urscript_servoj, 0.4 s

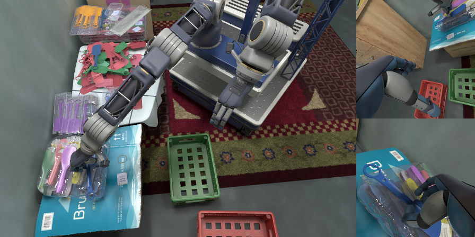R joints -16 77 -29 40 8 34 49, 968 -81 343, 8 11 -99, 82 -57 0, 15, tips 14 20 90, 14 58 91, 5 37 62, -8 34 55. L joints 13 0 -3 129 30 18 -42, 604 205 573, 0 0 -100, -100 0 0, 81, tips 13 10 103, 18 -89 104, 3 -89 105, -11 -90 102. Torso joints 24. Camera 942 319 1065, -40 -34 -85, -64 77 -1
servoj([-0.2818, 1.3468, -0.5087, 0.6923, 0.1373, 0.5999, 0.8545]) # right
rq_move(208) # right
set_thumb([0.014, 0.020, 0.090]) # right
set_index([0.014, 0.058, 0.091]) # right
set_middle([0.005, 0.037, 0.062]) # right
set_ring([-0.008, 0.034, 0.055]) # right
servoj([0.2227, -0.0072, -0.0471, 2.2437, 0.5298, 0.3192, -0.7253]) # left
rq_move(0) # left
set_thumb([0.013, 0.010, 0.103]) # left
set_index([0.018, -0.089, 0.104]) # left
set_middle([0.003, -0.089, 0.105]) # left
set_ring([-0.011, -0.090, 0.102]) # left
set_torso([0.024])

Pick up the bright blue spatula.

servoj([-0.2641, 1.3960, -0.4972, 0.6358, 0.1403, 0.5997, 0.8493]) # right
rq_move(209) # right
set_thumb([0.014, 0.020, 0.091]) # right
set_index([0.014, 0.059, 0.091]) # right
